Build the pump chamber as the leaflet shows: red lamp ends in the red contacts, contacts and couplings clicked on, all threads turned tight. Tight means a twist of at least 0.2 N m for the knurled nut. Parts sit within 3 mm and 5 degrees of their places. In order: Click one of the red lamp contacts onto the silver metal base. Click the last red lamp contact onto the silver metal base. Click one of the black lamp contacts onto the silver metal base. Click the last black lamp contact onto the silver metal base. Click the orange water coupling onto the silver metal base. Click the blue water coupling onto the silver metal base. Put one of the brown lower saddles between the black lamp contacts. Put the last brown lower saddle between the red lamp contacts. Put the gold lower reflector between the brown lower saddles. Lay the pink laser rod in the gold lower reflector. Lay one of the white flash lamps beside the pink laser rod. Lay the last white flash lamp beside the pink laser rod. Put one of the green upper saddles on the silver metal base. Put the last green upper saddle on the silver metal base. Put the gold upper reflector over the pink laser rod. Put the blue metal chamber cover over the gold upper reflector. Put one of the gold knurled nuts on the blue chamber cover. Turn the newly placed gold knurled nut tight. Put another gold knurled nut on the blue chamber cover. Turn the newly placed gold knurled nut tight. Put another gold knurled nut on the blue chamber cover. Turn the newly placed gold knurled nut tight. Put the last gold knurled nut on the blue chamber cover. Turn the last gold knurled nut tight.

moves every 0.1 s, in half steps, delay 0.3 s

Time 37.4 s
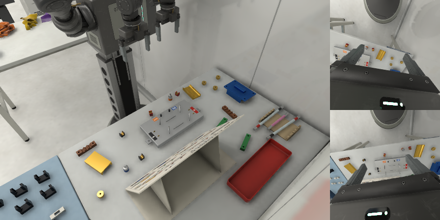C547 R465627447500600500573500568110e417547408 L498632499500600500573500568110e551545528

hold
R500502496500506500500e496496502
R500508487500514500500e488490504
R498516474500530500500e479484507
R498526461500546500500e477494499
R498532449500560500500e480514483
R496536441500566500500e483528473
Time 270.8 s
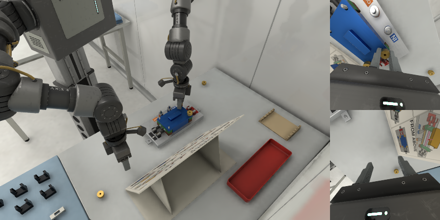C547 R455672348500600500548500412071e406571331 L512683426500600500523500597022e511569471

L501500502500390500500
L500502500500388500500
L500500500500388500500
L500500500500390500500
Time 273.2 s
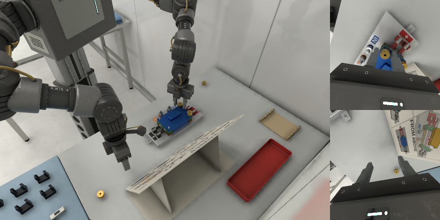C547 R455672348500600500548500412071e406571331 L511683426500600500597500474035e516590481

L500500500500420500500
L500500500500450500465
L501500502500478500500
hold
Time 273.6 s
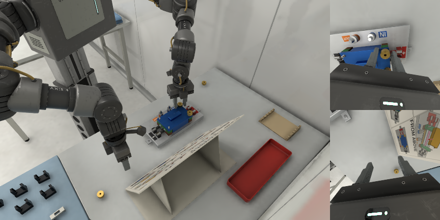C547 R455672348500600500548500412071e406571331 L511683426500600500589500545035e516591481

hold
L498500501500500500500
hold
L498500501500506500500
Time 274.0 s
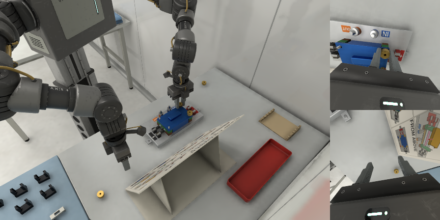C547 R455672348500600500548500412071e406571331 L511683426500600500585500553022e516592481

L498500501500544500500
L498500501500586500500e502476495
L498500501500604500500
L498500501500608500500
L498500501500606500500
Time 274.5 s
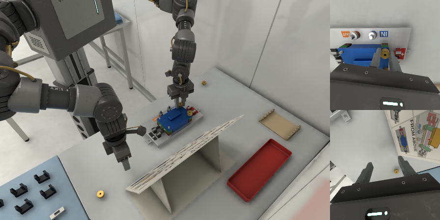C547 R455672348500600500548500412071e406571331 L511683426500600500597500525022e516589481

L498500501500608500500e497470486
L500500500500608500500
L501500502500606500500
L501500502500608500500
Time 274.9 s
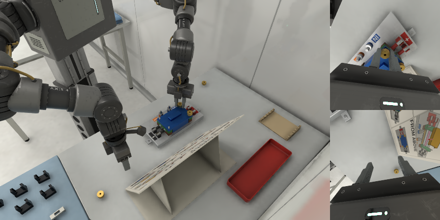C547 R455672348500600500548500412071e406571331 L511683426500600500585500448022e516584479

L501500502502608499500e492470484
L500500500502608499500
L500500500502606499500
L500500500502608499500
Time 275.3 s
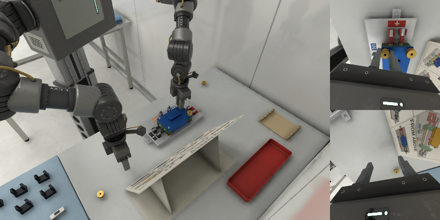C547 R455672348500600500548500412071e406571331 L511683426500600500522500402022e515578476

L500500500500610500500e500500500
L500500500500608500500e505514506
L500500500500608500500e503508501
L500500500500608500500e498498496
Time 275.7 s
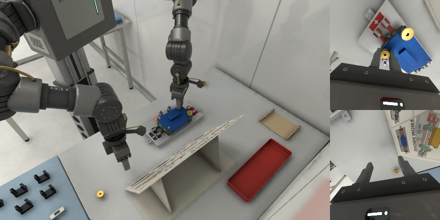C547 R455672348500600500548500412071e406571331 L511683426500600500446500416022e513575474

L500500500500608500500e502504499
L500500500500608500500e502502499
L500500500500606500500e498496496
L500498500500606500500e502504499
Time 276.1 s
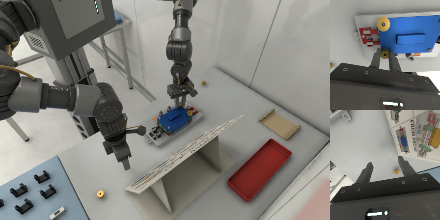C547 R455672348500600500548500412071e406571331 L511683426500600500402500481022e514575475

L500498500500608500500
Re499500498 L500498500500608500500e499496498
L498498501500602500500e502504504
L498498501500564500500
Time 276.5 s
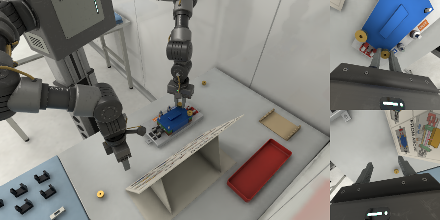C547 R455672348500600500548500412071e406571331 L511683426500600500417500556022e514575474

hold
hold
hold
L498498501500504500513
